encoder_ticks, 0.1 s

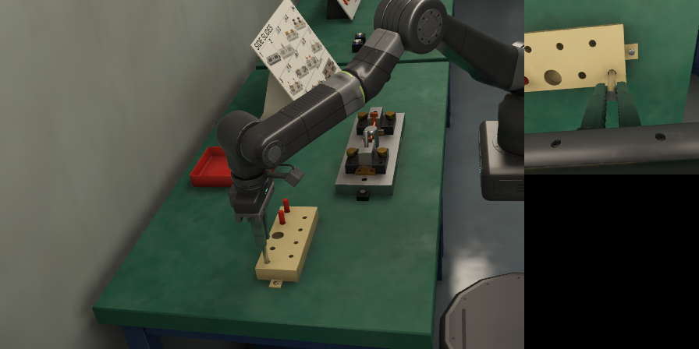R joints -48 65 35 0 80 49, 587 490 93, 0 -1 -100, 2 100 -1, 12. Torso joints 472. Base. Camera 226 1449 830, 29 -81 -51, -96 -24 -15
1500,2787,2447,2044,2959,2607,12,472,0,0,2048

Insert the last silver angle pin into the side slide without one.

1499,2776,2439,2044,2977,2608,0,472,0,0,2048
